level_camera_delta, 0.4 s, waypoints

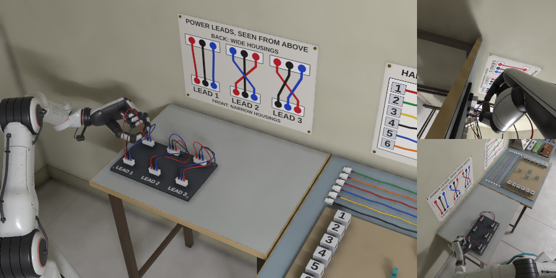R -283 1185 1460, 79 33 -53, 60 -21 77, 0, tips 25 55 155, 26 77 157, 10 64 89, -15 61 79, -31 60 72. Base. Camera 2030, -4 64 77, 100 6 0

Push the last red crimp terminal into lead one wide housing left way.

R499500500499499501500t501503499i501496498m500499500r500501500l501499500 B501500500
